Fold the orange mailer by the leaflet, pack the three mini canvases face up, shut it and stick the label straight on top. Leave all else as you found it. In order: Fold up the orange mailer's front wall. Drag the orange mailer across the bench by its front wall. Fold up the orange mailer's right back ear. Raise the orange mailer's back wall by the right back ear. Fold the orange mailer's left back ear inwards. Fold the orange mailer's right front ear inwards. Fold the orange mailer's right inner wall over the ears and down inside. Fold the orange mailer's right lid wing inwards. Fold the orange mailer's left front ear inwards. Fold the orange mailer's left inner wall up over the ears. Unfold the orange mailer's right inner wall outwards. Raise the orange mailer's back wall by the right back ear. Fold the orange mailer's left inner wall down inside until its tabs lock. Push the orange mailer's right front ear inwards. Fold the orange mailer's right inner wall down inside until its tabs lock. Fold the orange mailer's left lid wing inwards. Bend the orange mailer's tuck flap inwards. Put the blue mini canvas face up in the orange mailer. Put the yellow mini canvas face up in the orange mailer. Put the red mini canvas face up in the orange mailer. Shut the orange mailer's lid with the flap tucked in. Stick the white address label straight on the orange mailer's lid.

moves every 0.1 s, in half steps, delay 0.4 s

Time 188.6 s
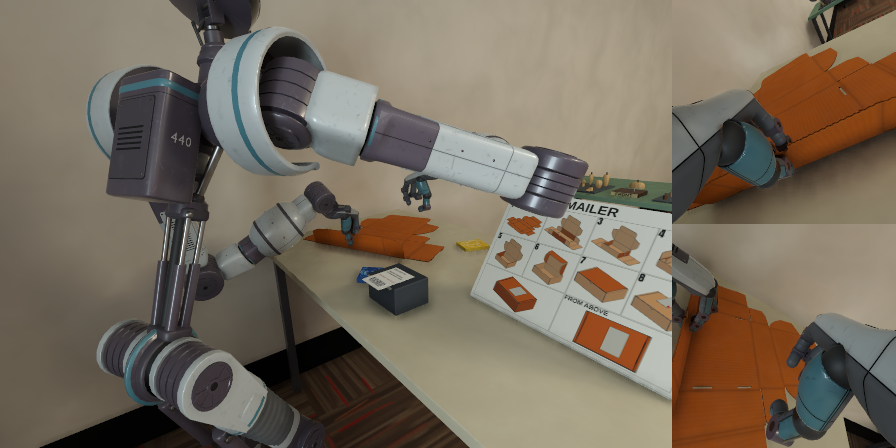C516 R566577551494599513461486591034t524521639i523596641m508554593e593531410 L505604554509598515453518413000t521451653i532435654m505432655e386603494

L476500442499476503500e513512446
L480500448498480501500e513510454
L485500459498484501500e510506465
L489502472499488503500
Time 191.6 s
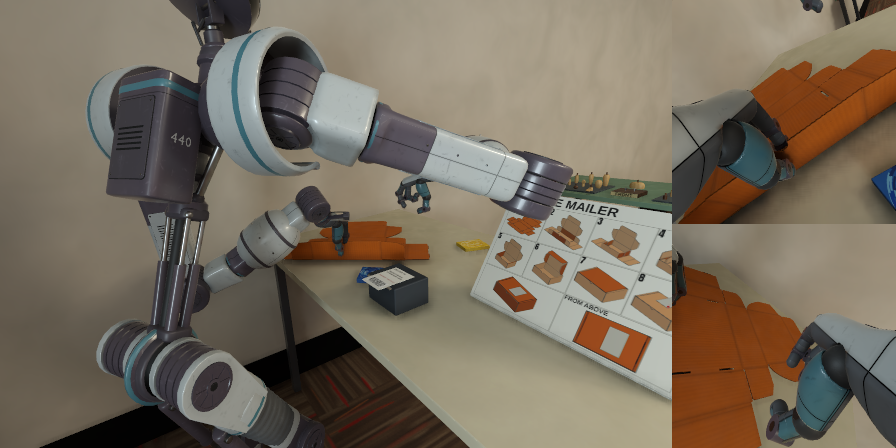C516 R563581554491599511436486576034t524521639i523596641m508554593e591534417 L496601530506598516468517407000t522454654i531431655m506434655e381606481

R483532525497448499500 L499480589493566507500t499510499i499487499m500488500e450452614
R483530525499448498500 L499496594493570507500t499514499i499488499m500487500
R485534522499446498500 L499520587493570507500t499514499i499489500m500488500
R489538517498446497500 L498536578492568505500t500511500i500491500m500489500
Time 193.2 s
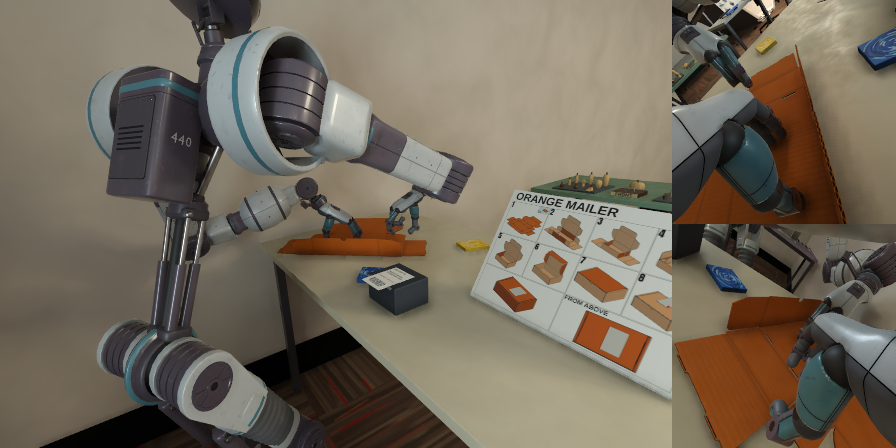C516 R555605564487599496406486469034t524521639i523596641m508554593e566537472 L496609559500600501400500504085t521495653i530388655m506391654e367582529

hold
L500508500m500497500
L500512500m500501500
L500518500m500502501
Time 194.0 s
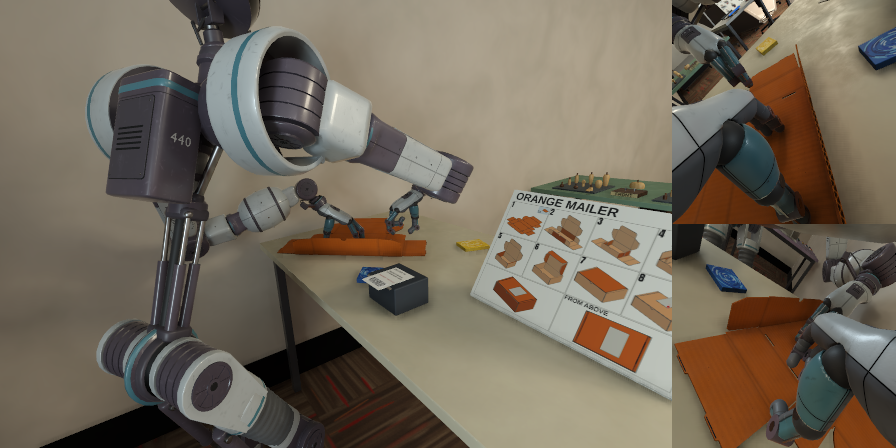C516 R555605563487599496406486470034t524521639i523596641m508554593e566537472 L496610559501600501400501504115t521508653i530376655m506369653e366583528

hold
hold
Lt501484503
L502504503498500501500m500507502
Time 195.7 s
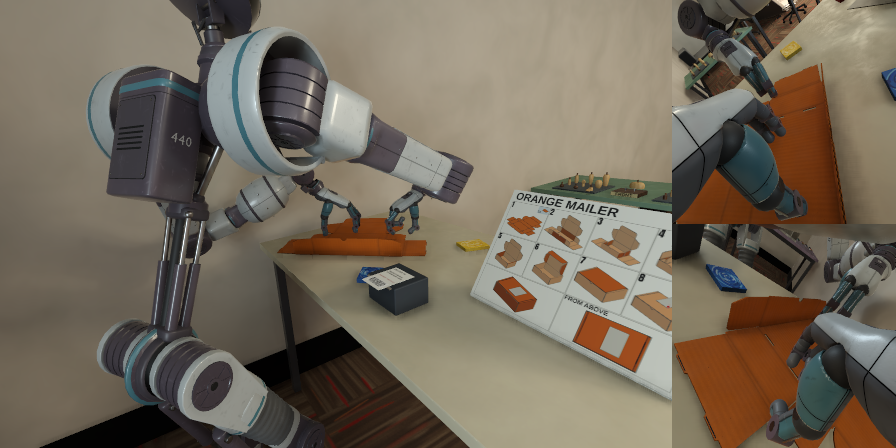C516 R555605564487599496406486470034t524521639i523596641m508554593e566537472 L496593559502600501401502484089t522497654i530387655m506387655e368582530

L509500437505444497500t500491500i500511500m500511500
L508518447505444497500t500491500i500505500m500505500
L506538462507444496500t500490500i500505500m500505500
L504554481507444496500t500496499i500505499m500503499
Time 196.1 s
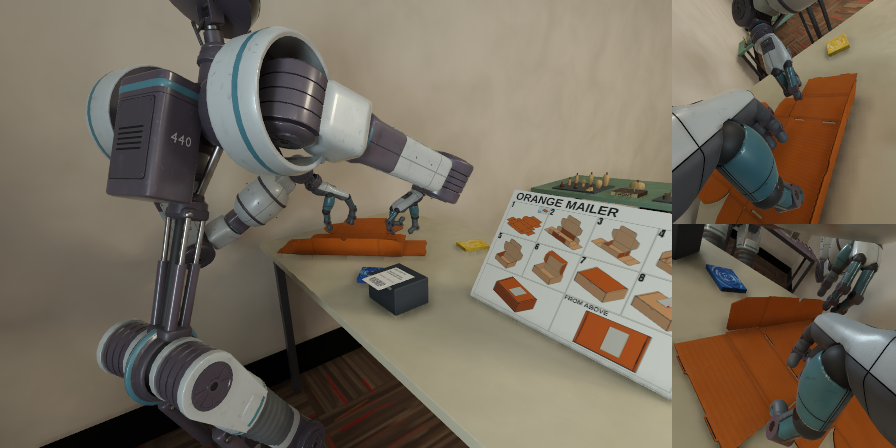C516 R555605564487599496406486470034t524521639i523596641m508554593e566537472 L497585551505600505416507446064t521485654i530401655m506401655e373589520

L503560493505446497500t501484496i500515497m500509498
L504556502503458498500t500499500i500501500m500502500
L503550505504472499500t500498500i500499500
L502538506503486501500t499504501i500494501
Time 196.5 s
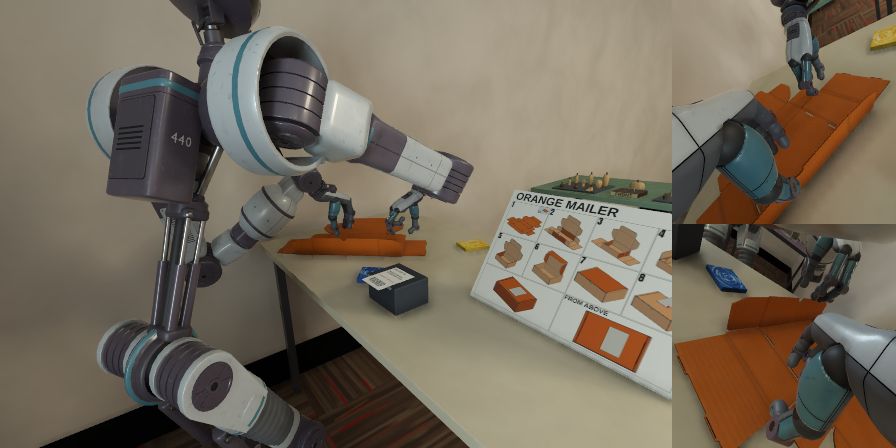C516 R555605564487599496406486470034t524521639i523596641m508554593e566537472 L498588541507599510444512418044t521475654i530411655m506410655e383599505

L501526504
L499514503
L500506500
hold
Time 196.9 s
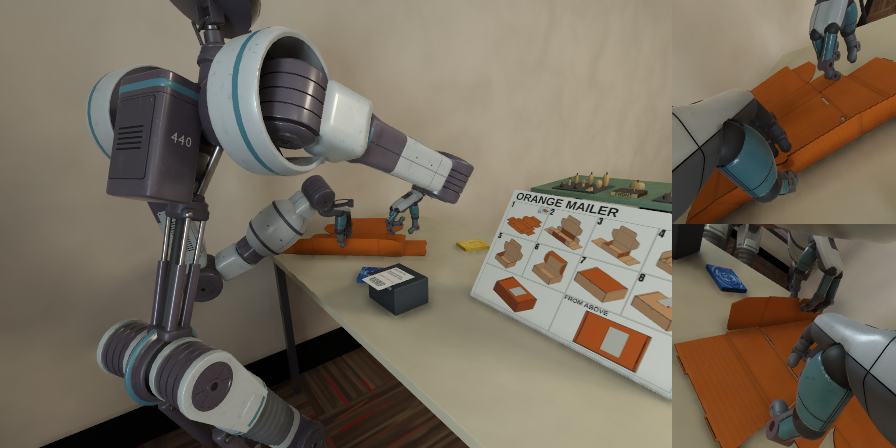C516 R555605564487599496406486470034t524521639i523596641m508554593e566537472 L499599541506599514472515405032t522468653i530417654m506415654e387603492

hold
L502508499503500501500
L503512501506500501500m500502500
L502512499t500496500i500503500m500505500
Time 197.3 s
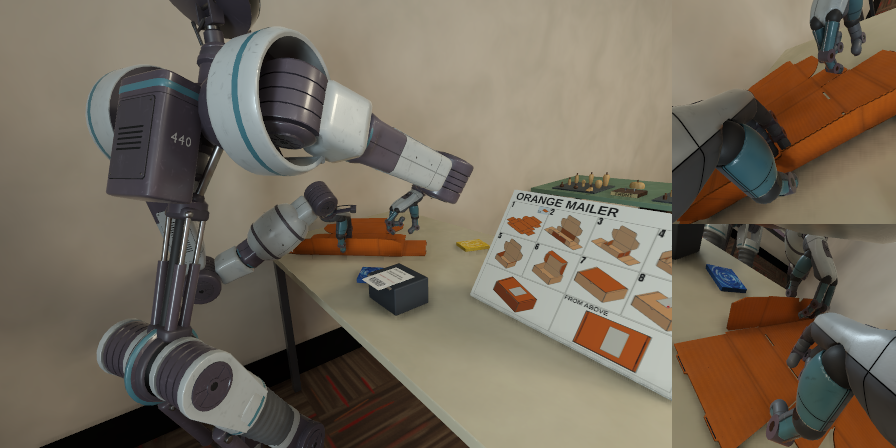C516 R555605564487599496406486470034t524521639i523596641m508554593e566537472 L499602541505599514474515405034t521469653i530415654m506414654e387604491

L502504499
Lm500505500
Lt500497500i500503500m500505500
Lm500505500
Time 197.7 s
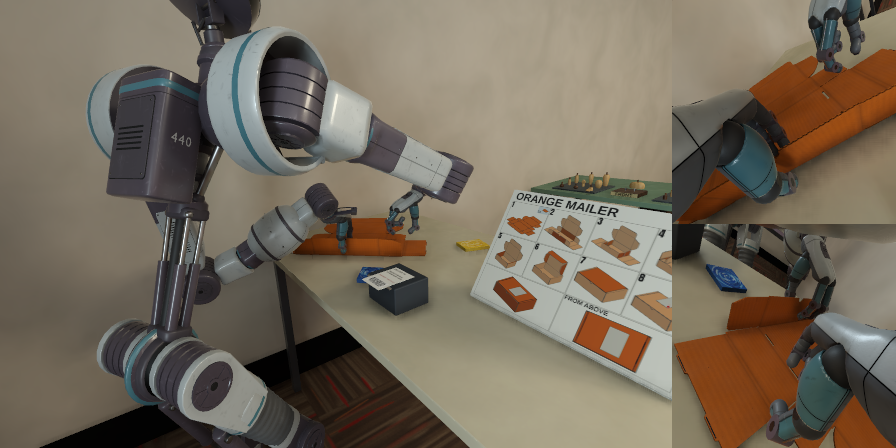C516 R555606564487599496406486470034t524521639i523596641m508554593e566537472 L499604541505599516474517405034t521469653i530415654m506415654e386604490

Lt500498501i500503501m500505500
Lt500497500i500503500m500505500
Lt500497500i500504500m500505500
Lt500495500i500505500m500505500
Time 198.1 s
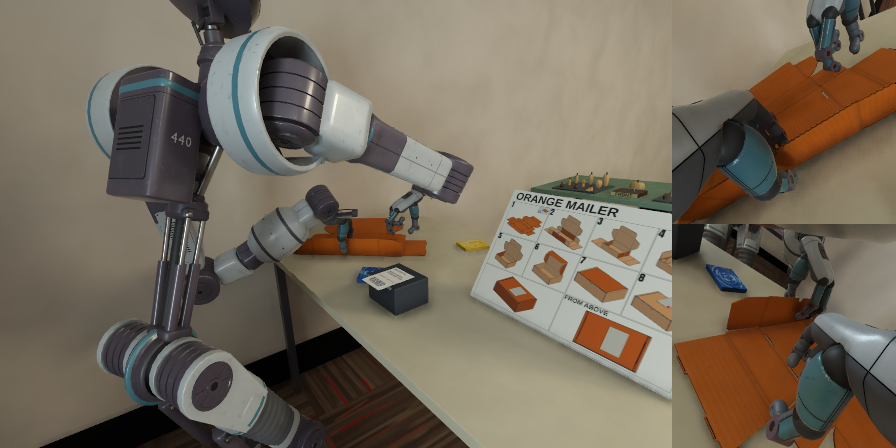C516 R555605564487599496406486470034t524521639i523596641m508554593e566537472 L500604541504599517473517405025t521465653i530418654m506421654e386604490

Li500504500m500505500
Lt500496500i500505500m500505500
Lt500496500i500505500m500505500
Lt500495500i500505500m500501500
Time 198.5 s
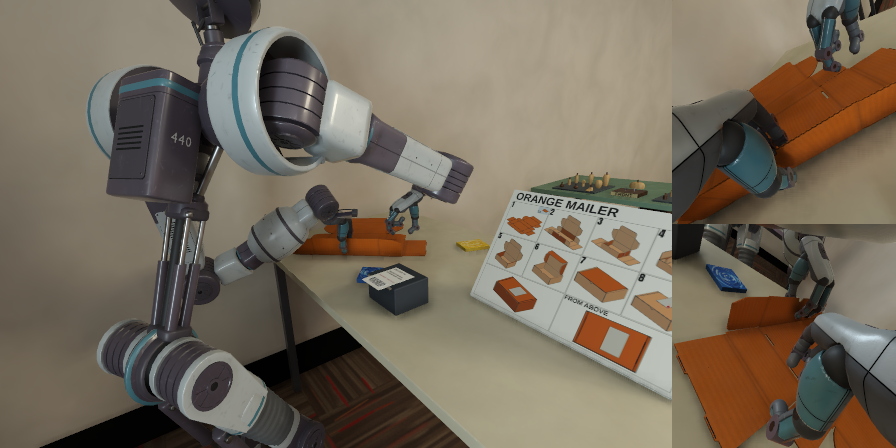C516 R555605564487599496406486470034t524521639i523596641m508554593e566537472 L500604541505599517473517405017t522462653i530422654m506427655e386604490

Li500505500
Lt499500500i500505500
Lt500499500i500502500m500501500
Lt501488496i500506497m500506498
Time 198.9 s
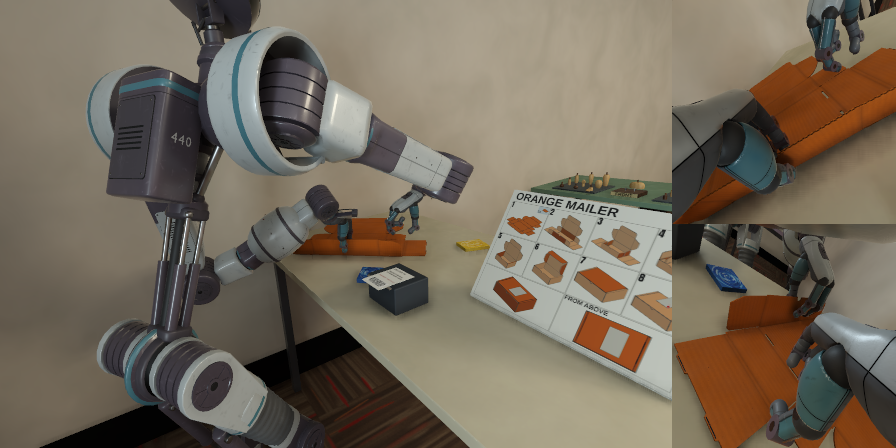C516 R555606564487599496406486470034t524521639i523596641m508554593e566537472 L500604541505599517473517405007t522457653i530428655m506433655e386604490

L499500498t503475491i499513494m501509496
L496500483t504468486i499519491m501511494
L494500466m501511494e491502487
L495500456m501512494e491504482
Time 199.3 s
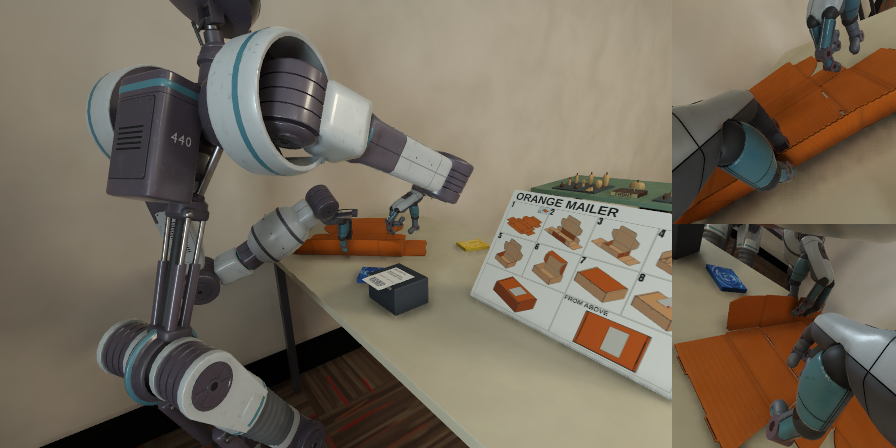C516 R555605564487599496406486470034t524521639i523596641m508554593e566537472 L500604541505598517473517405003t521455653i530433655m506432655e386604490

L493500457e491504479
L493502457e494506476
L495500460e496506479
L497500473500500500500
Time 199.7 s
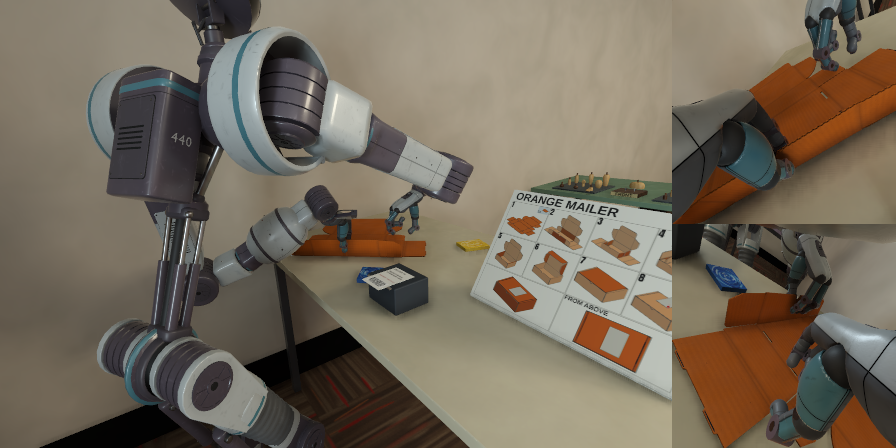C516 R555606564487599496406486470034t524521639i523596641m508554593e566537472 L499604538505598517473517405000t522451652i528434654m506434654e385604489

hold
hold
hold
L500500500
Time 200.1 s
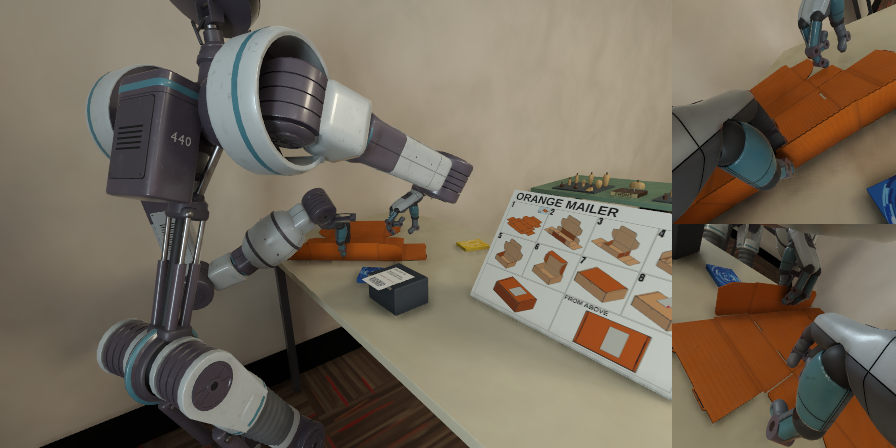C516 R555606564487599496406486470034t524521639i523596641m508554593e566537473 L498604529505598517473518405000t522451652i528434654m507434654e384605484

hold
Lt502478492i501515494m500509496
Lt501492498i500505499m500503499
Lt500501500i499500500m500499500
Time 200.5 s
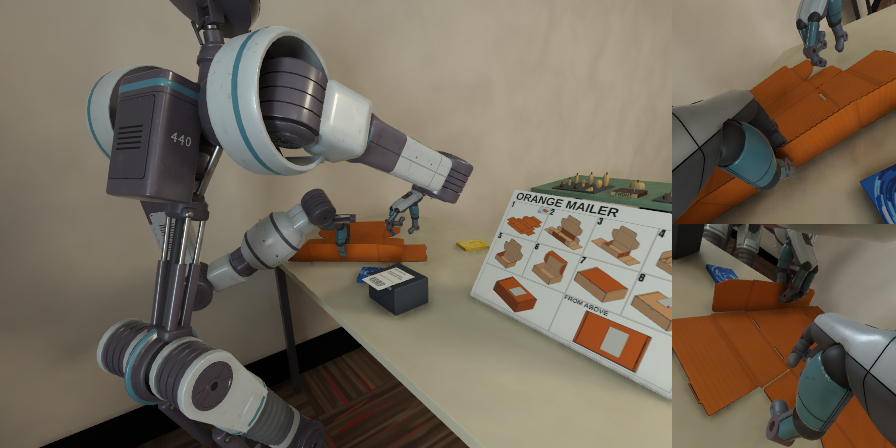C516 R555605564487599496406486470034t524521639i523596641m508554593e566537472 L497604528505598517473518405000t522451652i528434654m507434654e383605484

Li499499500
Lt500500499i500499499
Lt500500499m500499499
Lt500502500i500497500m500497500
Lt500507500i500492500m500490500
Lt500512500i501489500m500488500
Lt500512500i501488500m500487500
